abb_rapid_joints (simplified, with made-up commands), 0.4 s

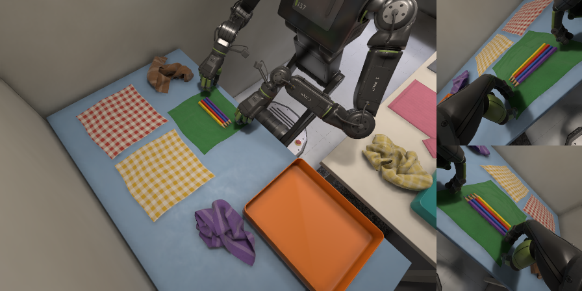R joints 1 25 -22 125 11 -79 23, 399 -163 38, 1 1 -100, 98 17 1, 26, tips 15 26 124, 24 67 125, 7 67 125, -10 40 66, -22 39 59. L joints 36 29 -70 118 11 -85 64, 398 45 34, -1 0 -100, -98 18 1, 26, tips 15 -26 124, 23 -67 126, 6 -67 125, -10 -40 66, -21 -39 60. Torso joints 440. Base. Camera 869 363 830, -34 -32 -88, -76 65 5
T_ROB_R: MoveAbsJ [1.3,25.1,-22.0,125.3,11.2,-79.5,23.1], v10, fine, tool0;
T_ROB_R: g_MoveTo 25.8;
T_ROB_R: Set_thumb [15.2,26.3,123.9];
T_ROB_R: Set_index [23.6,67.5,125.0];
T_ROB_R: Set_middle [6.7,66.8,124.8];
T_ROB_R: Set_ring [-9.7,40.2,65.9];
T_ROB_R: Set_little [-21.6,39.4,59.0];
T_ROB_L: MoveAbsJ [36.2,28.9,-70.3,117.9,11.0,-84.8,64.4], v10, fine, tool0;
T_ROB_L: g_MoveTo 25.7;
T_ROB_L: Set_thumb [14.9,-26.4,124.3];
T_ROB_L: Set_index [23.4,-67.0,125.8];
T_ROB_L: Set_middle [6.2,-67.2,125.4];
T_ROB_L: Set_ring [-10.0,-40.2,66.1];
T_ROB_L: Set_little [-21.3,-39.5,59.6];
Set_torso [439.7];
Set_base [0.0,0.0,0.0];

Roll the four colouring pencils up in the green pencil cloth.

T_ROB_R: MoveAbsJ [0.9,24.8,-21.9,124.9,10.7,-78.8,22.7], v10, fine, tool0;
T_ROB_R: g_MoveTo 26.3;
T_ROB_R: Set_thumb [15.3,26.0,123.9];
T_ROB_R: Set_index [23.6,67.7,125.1];
T_ROB_R: Set_middle [6.8,66.8,124.6];
T_ROB_R: Set_ring [-9.9,40.2,65.7];
T_ROB_R: Set_little [-21.5,39.4,59.1];
T_ROB_L: MoveAbsJ [36.1,28.9,-70.4,117.7,10.8,-84.5,64.4], v10, fine, tool0;
T_ROB_L: Set_thumb [15.2,-26.6,124.6];
T_ROB_L: Set_middle [5.9,-67.0,125.6];
T_ROB_L: Set_ring [-10.0,-40.2,66.2];
T_ROB_L: Set_little [-21.1,-39.5,59.7];
Set_base [0.1,0.0,0.0];
